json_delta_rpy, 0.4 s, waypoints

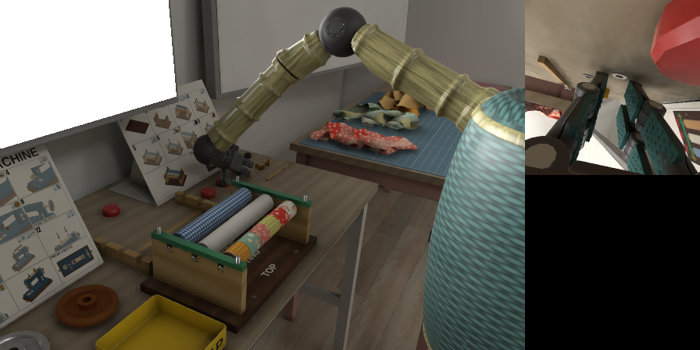R 884 -289 772, 10 -84 -53, 99 11 0, 22. Base. Camera 19 851 1394, 52 -75 -41, -81 -58 4

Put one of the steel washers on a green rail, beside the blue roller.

{"arm": {"position": {"x": 0.0, "y": -0.8, "z": -1.9}}}
